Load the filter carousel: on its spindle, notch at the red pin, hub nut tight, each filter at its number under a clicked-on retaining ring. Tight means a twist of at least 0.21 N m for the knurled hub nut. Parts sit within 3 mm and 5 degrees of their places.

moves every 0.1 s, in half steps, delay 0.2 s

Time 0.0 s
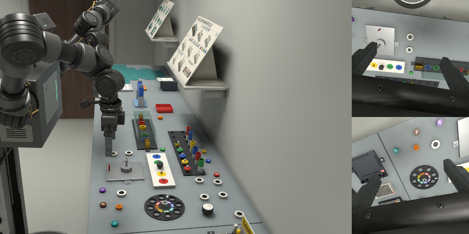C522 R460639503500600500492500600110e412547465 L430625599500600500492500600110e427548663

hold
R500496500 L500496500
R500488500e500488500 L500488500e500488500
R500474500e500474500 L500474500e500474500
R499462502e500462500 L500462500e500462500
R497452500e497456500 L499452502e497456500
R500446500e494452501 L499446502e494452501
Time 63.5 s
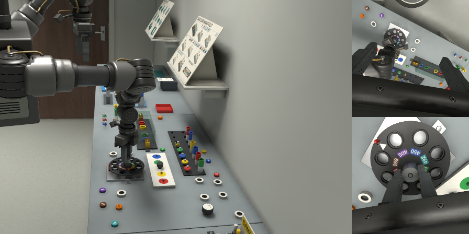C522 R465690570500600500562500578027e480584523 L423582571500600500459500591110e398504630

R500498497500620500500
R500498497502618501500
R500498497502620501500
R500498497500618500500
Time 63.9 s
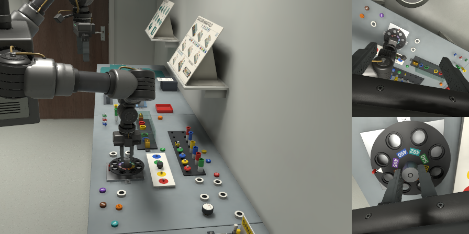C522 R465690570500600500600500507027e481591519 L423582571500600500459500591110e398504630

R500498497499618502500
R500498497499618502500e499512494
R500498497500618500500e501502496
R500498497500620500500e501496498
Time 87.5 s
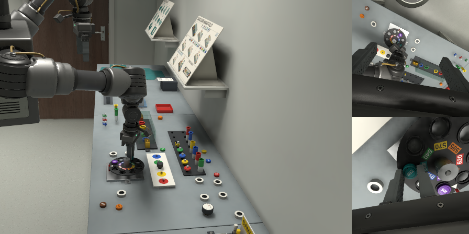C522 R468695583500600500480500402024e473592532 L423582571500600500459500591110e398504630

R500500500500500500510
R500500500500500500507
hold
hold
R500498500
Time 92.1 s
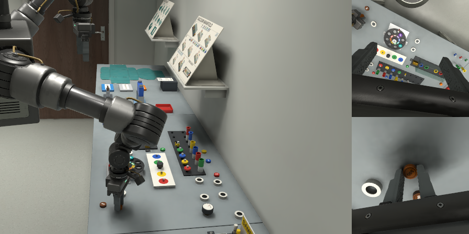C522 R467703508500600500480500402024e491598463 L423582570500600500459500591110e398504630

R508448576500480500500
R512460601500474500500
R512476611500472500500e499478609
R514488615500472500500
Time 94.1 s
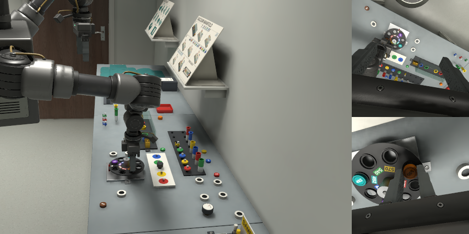C522 R473693559500600500519500402024e486591509 L423582571500600500459500591110e398504630

R500504500
hold
hold
R500502500500500500510
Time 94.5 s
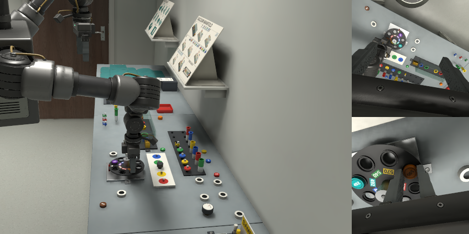C522 R473695559500600500519500402024e486592509 L423582571500600500459500591110e398504630

R500502500500500500507
hold
hold
R500496500
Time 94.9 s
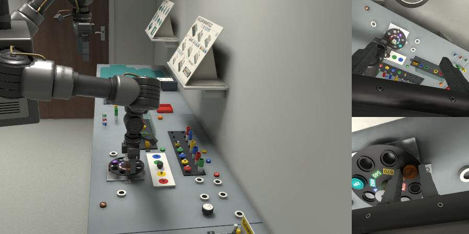C522 R473695559500600500519500402031e486592509 L422582570500600500459500591110e398504630

R498478499
R496460489500502500500
R481468456500514500500e517478463
R465490417500528500507e522494437
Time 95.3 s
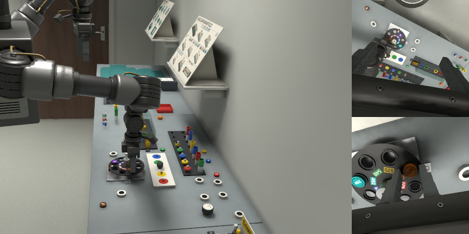C522 R473691558500600500519500402031e487590508 L423582571500600500459500591110e398504630

R454506391500536500500
R452510387499536502500
R452512390499536502500
R452514390499536502500
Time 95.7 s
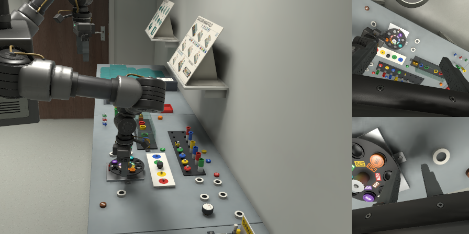C522 R464690539500600501497501400038e491591493 L423582570500600500459500591110e398504630

R453518393500536500500
R455522399500538500500e498530426
R465528422500538500500e494530444
R480530450499534502500
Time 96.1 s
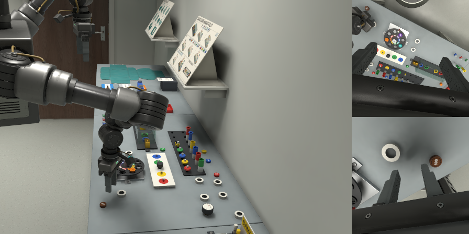C522 R456693520500600501474501403038e492595480 L423582571500600500459500591110e398504630

R491522478499522502500
R496508495
R499500502
hold
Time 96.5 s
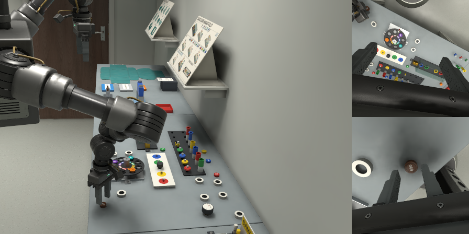C522 R452698510500600500455500411038e491601471 L423582570500600500459500591110e398504630

hold
R500514500
R500526497
R498528499
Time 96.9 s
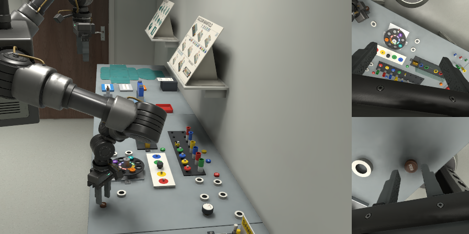C522 R452699510500600500455500411038e490601471 L422582570500600500459500591110e398504630

R500518500
R500508500
R500502500
hold
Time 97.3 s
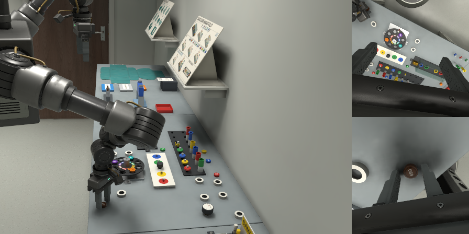C522 R452703510500600500455500410038e489604470 L423582570500600500459500591110e398504630

R500500500500500500483
hold
hold
hold
hold
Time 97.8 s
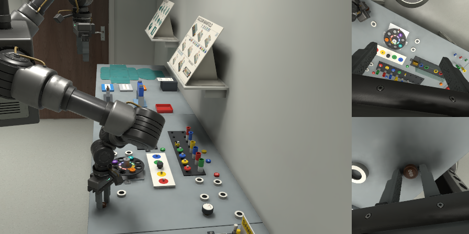C522 R452703510500600500455500410025e489604470 L423582570500600500459500591110e398504630

hold
R500480507
R500460517500502500500
R502448548500514500500
R503450580500528500500
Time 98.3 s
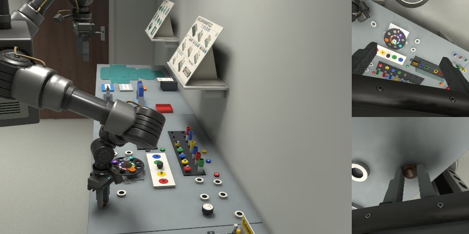C522 R452699512500600501455501411024e490602472 L423582570500600500459500591110e398504630

R504462605500536500500e500466604
R503476614500536500500
R503488617500536500500
R506492616500536500500
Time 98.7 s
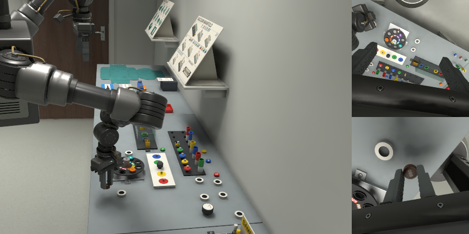C522 R453692531500600501436500423024e490596491 L423582571500600500459500591110e398504630

R506494616500538500500
R504494610500534500500
R502496588500522500500
R501496563
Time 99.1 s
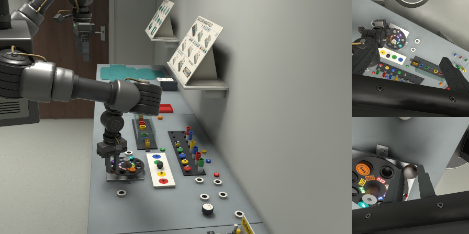C522 R454690551500600500421500439024e487596505 L423582570500600500459500591110e398504630

R501498533503502500500
hold
hold
hold
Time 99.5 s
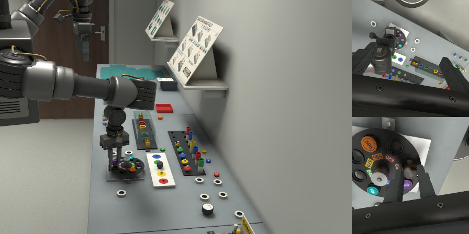C522 R454690563500600500417500445024e482596515 L422582571500600500459500591110e398504630

hold
R502510501
R502520501
R501522498
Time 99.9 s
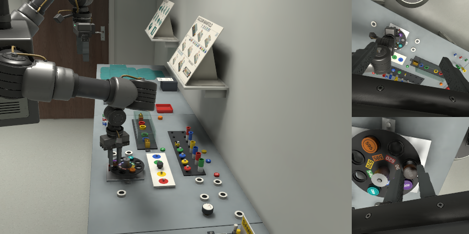C522 R454690562500600501417500445024e482596515 L423582571500600500459500591110e398504630

R501516498e496504505
R501512498
R500508500
hold
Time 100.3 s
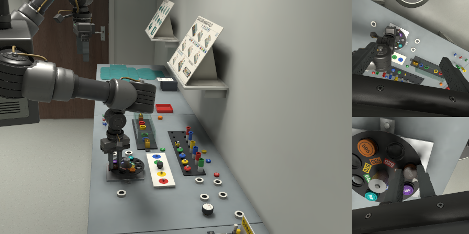C522 R454694562500600501417500445024e482598515 L423582570500600500459500591110e398504630

hold
hold
R500502500498500499510
R500502500498500499507
hold
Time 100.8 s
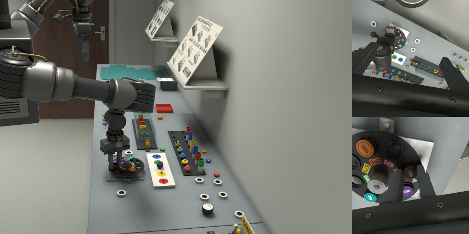C522 R454694562500600501417500445024e482598515 L422582571500600500459500591110e398504630

hold
R500496500
R500480500
R502466494
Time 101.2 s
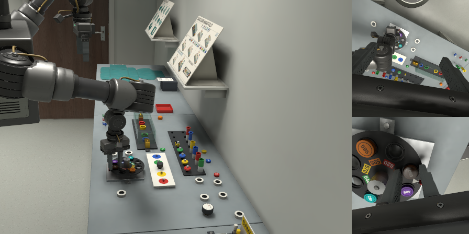C522 R454695562500600500417500445031e481598516 L423582571500600500459500591110e398504630

R513472462
R527490423500500500516
R537506400
R540514393
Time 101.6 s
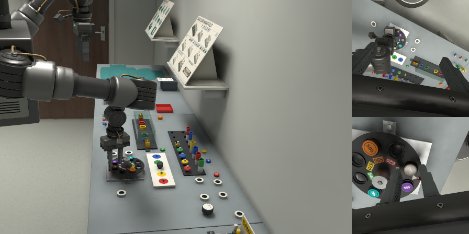C522 R456690558501600500417501445031e485595509 L422582571500600500459500591110e398504630

R537522396e526502397
R533526405
R524530431
R514530458
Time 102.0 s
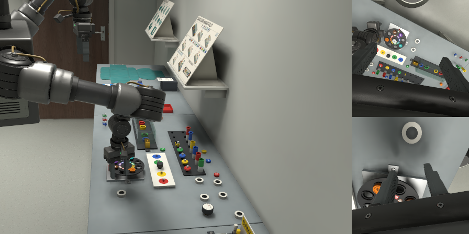C522 R463693536500600501417501445047e491596488 L423582570500600500459500591110e398504630

R506520482
hold
hold
R500500500
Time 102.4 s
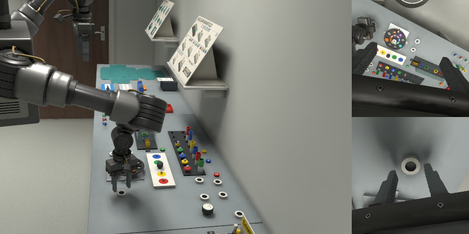C522 R466698529500600500417500445047e491598482 L423582570500600500459500591110e398504630

hold
R500508500
R498522499
R498530499
R498526499
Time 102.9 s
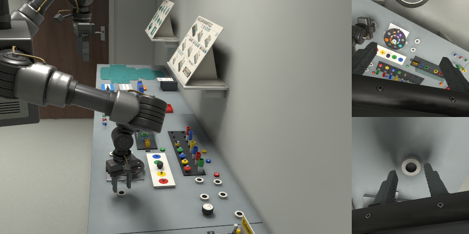C522 R466699529500600500417500445047e490600482 L422582570500600500459500591110e398504630

R500514500
hold
hold
R500500500500500500460
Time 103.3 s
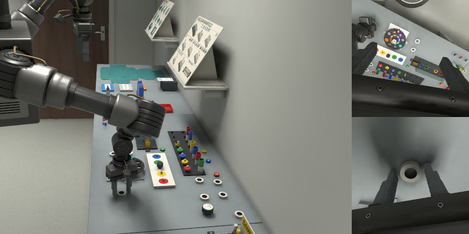C522 R466703528500600500417500445047e490602482 L423582570500600500459500591110e398504630

R500502500500500500460
R500502500500500500460
R500500500500500500466
hold
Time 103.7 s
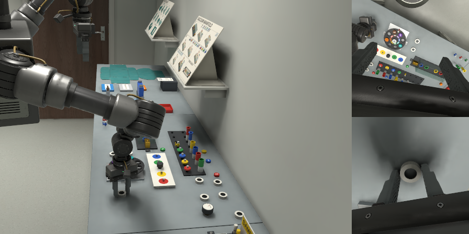C522 R466703528500600500417500445034e490602482 L423582570500600500459500591110e398504630

hold
R499484502
R498466503
R494442515
R489428532e509448534
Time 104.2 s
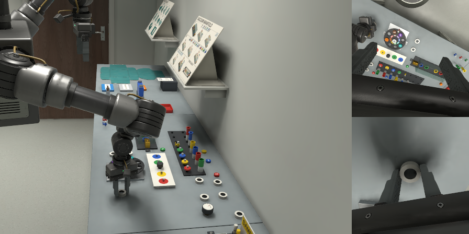C522 R466700529500600500417500445034e490600482 L423582570500600500459500591110e398504630

R480434557e504452562
R473450577
R466474589
R467488595
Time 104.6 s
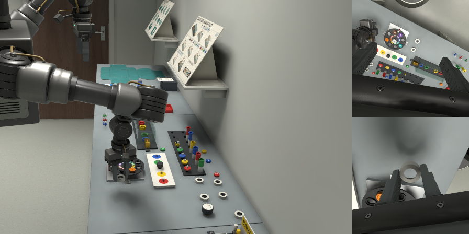C522 R462688539500600500417500445034e491592493 L422582570500600500459500591110e398504630

R467504592
R470510585
R478516561
R487520538
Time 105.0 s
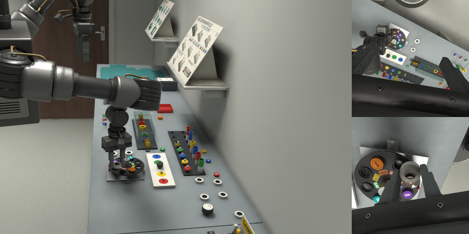C522 R456688557500600500417500445034e485593511 L423582571500600500459500591110e398504630

R495516516
hold
hold
hold
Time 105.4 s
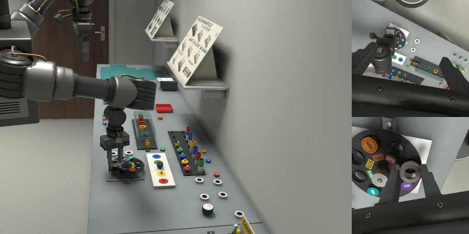C522 R454690563500600500417500445034e482596515 L423582571500600500459500591110e398504630

hold
R500512500
R498524499e496510502
R498526499
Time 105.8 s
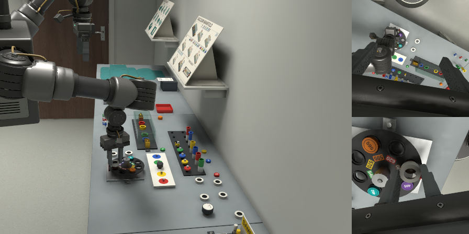C522 R454690562500600500417500445034e482596515 L423582570500600500459500591110e398504630

R500518500
R499516502
R500516500
R500522500
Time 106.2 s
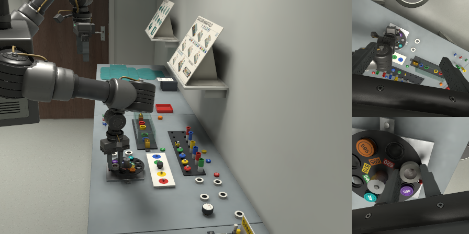C522 R454695562500600500417500445034e481598516 L423582570500600500459500591110e398504630

R500528500
hold
R500524500
R500512500
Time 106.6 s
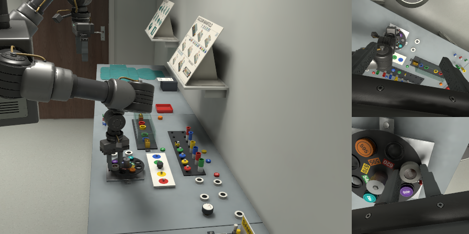C522 R454695562501600500417501444035e481599516 L422582570500600500459500591110e399504630

R500500500
R500498500
hold
hold
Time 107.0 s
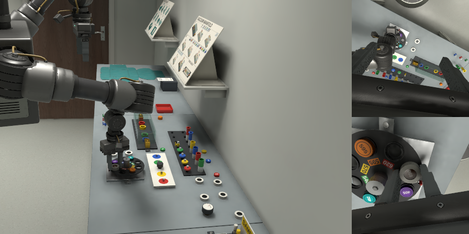C522 R454695562500600500417500445034e481599516 L423582571500600500459500591110e398504630

R500498500500500500510
R500498500500500500506
hold
hold
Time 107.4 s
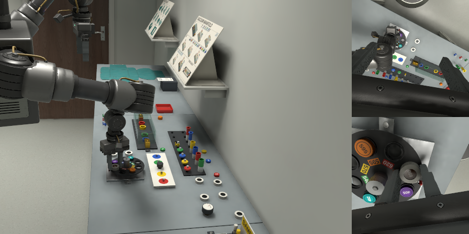C522 R454695562500600500417501445036e481599516 L423582571500600500459500591110e398504630

R500496500
R500480500
R502458497
R520440490
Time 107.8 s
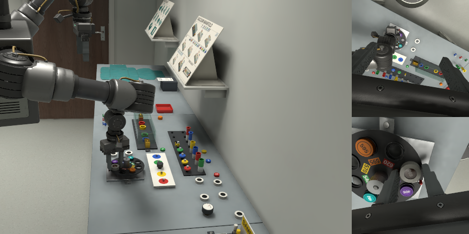C522 R454695562500600500417501445040e481599516 L423582570500600500459500591110e398504630

R543434479
R571452468
R591474458e532464434
R602490453e527474433
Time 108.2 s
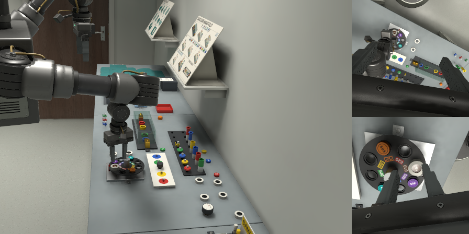C522 R460683560501600500417501445040e485591512 L422582571500600500459500591110e398504630

R599496457e522478437
R581498465
R555500473
R527498487
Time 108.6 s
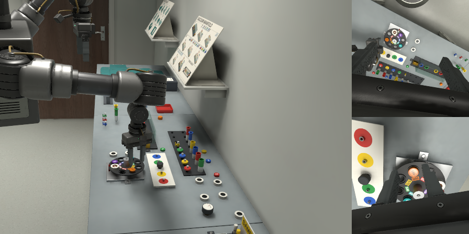C522 R480681551500600500417500445040e490585499 L423582570500600500459500591110e398504630

hold
hold
hold
B501500500
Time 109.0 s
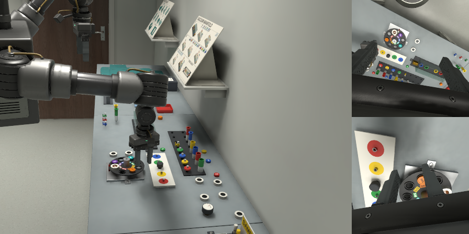C522 R485681548500600500417500445040e492584495 L422582570500600500459500591110e398504630

B509500501
B523500502
B539500504
B550500505
B555500506
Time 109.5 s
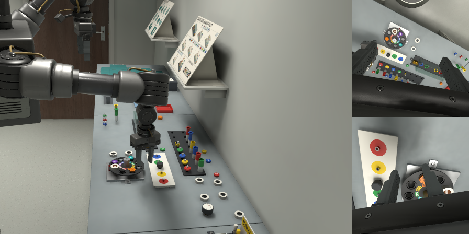C522 R489680551501600501417501444040e499584499 L426581572501600500459500591110e405504633

B552500505
B542500505
R491494496 B528500503
B512500503
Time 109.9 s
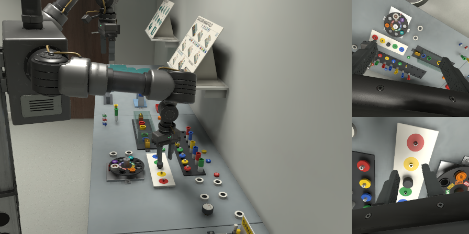C522 R508681561500600500418500443040e515584507 L446582583499600500457500590110e420504641

B502500511
B498500527
R494496501 L493498500 B499500544
R501502508 B500500558
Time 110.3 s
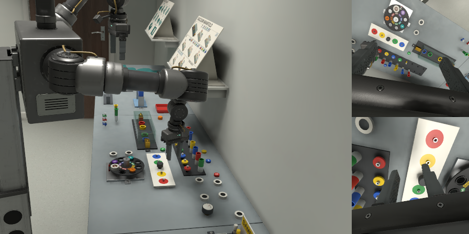C522 R513681567500600500419500441040e522584516 L450582586500600500455500589110e422504645

B501500566
L502502507 B500500570
B500500566
B500500556
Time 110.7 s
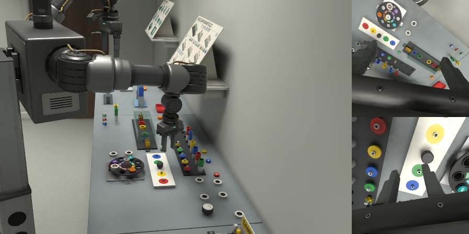C522 R507681589500600500430500428040e524584541 L442582597500600500441500581110e402504650

B500500541
B500500523
R507502498
L508500499
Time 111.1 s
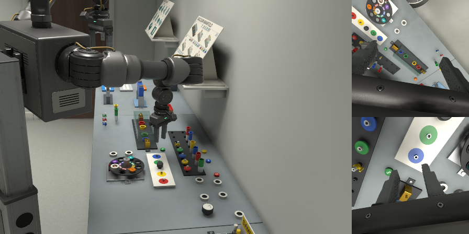C522 R498680605501600500441501419040e523584557 L432582604500600500430500571110e390504651

hold
hold
hold
R497500500
